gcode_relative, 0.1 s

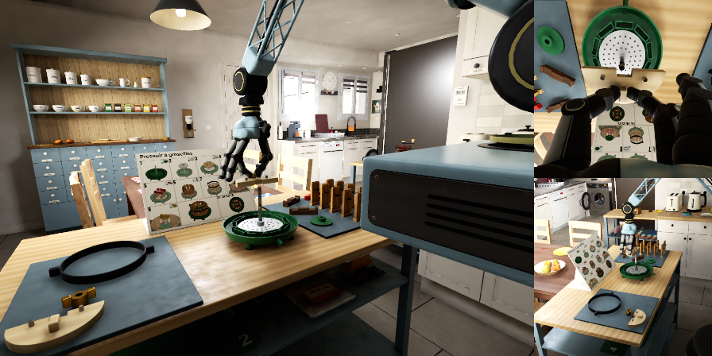R 736 -1 211, -2 0 -100, 13 99 0, 7, tips 0 -16 175, 30 96 176, 0 14 177, -30 95 177. Camera 8 475 360, 79 -58 -19, -59 -81 -2

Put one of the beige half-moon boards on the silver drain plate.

G91 G1 X-0.1 Y-1.1 Z-23.2 A-0.3 B0.1 C-0.5 S0.0
